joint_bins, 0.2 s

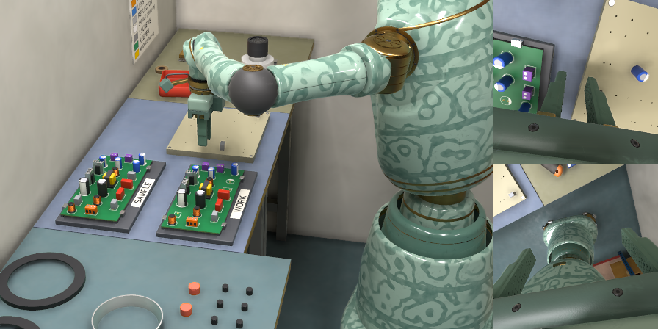R joints 145 36 -89 113 -94 123 -142, 402 -129 301, 0 0 -100, 0 -100 0, 110. L joints 114 60 -103 111 121 -99 93, 505 294 50, 0 0 -100, 20 -98 0, 25. Torso joints 178. Base. Camera -228 1787 953, 33 -80 -51, -92 -39 1

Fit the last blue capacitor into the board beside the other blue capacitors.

128 128 128 128 128 128 128 255 126 102 129 115 129 131 139 58 128 128 128 128
